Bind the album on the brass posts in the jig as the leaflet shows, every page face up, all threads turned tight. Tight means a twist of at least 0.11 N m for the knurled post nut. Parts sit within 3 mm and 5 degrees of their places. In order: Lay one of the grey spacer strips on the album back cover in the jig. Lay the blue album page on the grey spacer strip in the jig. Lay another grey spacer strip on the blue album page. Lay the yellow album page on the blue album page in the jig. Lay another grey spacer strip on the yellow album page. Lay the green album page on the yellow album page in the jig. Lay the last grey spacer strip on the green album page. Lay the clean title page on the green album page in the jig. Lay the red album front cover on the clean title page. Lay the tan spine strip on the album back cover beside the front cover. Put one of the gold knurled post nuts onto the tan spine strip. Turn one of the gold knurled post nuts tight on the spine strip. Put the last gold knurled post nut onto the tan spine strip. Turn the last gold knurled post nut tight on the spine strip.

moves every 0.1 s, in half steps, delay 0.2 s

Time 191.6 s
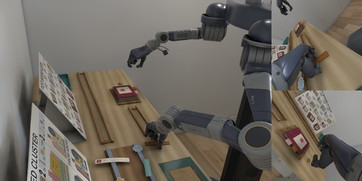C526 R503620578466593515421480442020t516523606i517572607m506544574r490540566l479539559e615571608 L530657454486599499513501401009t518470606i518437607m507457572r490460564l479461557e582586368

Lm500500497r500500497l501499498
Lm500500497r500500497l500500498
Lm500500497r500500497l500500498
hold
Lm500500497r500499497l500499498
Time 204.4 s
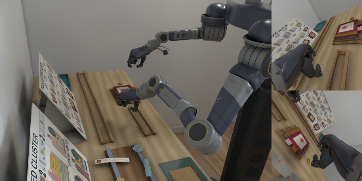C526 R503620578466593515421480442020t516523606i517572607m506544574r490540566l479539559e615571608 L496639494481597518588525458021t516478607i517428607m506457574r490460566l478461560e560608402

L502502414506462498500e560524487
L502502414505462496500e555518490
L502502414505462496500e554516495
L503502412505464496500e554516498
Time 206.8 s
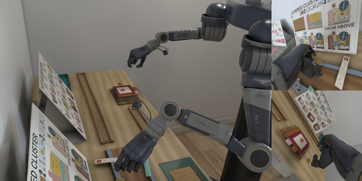C526 R503620578466593515421480442020t516523606i517572607m506544574r490540566l479539559e615571608 L497640400465594500549519585021t516478607i517428607m506457574r490460566l478461560e601622403

L503500418500462506500e477492486
L503500418500462506500e474490480
L503500418498462507500e473486478
L501504422497464505500
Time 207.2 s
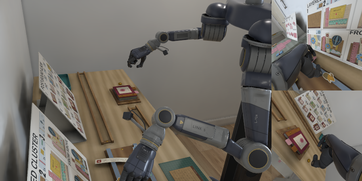C526 R503620578466593515421480442020t516523606i517572607m506544574r490540566l479539559e615571608 L497640381463592489522520595021t516478607i517428607m506457574r490460566l478461560e597621401

L502508429498468504500
L503514442500474503500
L502518453500480503500
L503518463497484503500
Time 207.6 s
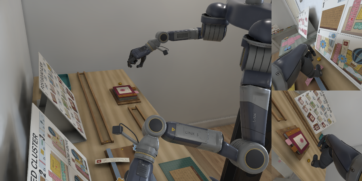C526 R503620578466593515421480442020t516523606i517572607m506544574r490540566l479539559e615571608 L497641362464590477492522597021t516478607i517428607m506457574r490460566l478461560e591618396

L502518472497486503500
L501512483
L502502493500498500500
hold
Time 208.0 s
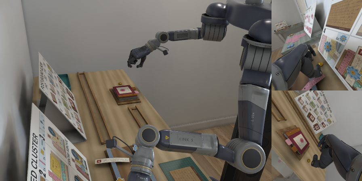C526 R503620578466593515421480442020t516523606i517572607m506544574r490540566l479539559e615571608 L497645355465589472481522596021t516478607i517428607m506457574r490460566l478461560e589617396

hold
L501500502
hold
hold
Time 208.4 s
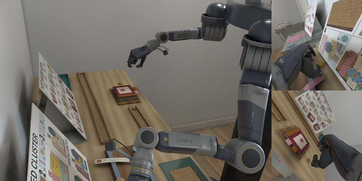C526 R503620578466593515421480442020t516523606i517572607m506544574r490540566l479539559e615571608 L497645354465589472480522595021t516478607i517428607m506457574r490460566l478461560e588617396

hold
L502502499505498496500
L500506497509498489500
L499510496514500483500
L498512494517500480500e468476475
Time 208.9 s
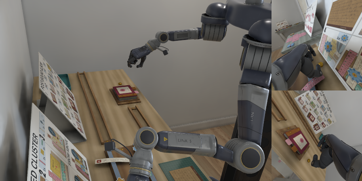C526 R503620578466593515421480442020t516523606i517572607m506544574r490540566l479539559e615571608 L497646354467591474480521596021t516478607i517428607m506457574r490460566l478461560e586616395

L496512495517500477500
L498514494519500476500
L497514497521500476500
L497514497520500477500
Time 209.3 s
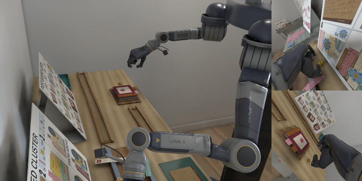C526 R503620578466593515421480442020t516523606i517572607m506544574r490540566l479539559e615571608 L497648354480597483482513598021t516478607i517428607m506457574r490460566l478461560e581612391

L497516497515500481500
L499518496509500486500
L502520499505500493500
L503522500
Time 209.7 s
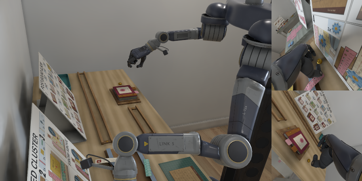C526 R503620578466593515421480442020t516523606i517572607m506544574r490540566l479539559e615571608 L497652354497600498484502599021t516478607i517428607m506457574r490460566l478461560e573607389

L503514500
L502504499
hold
hold
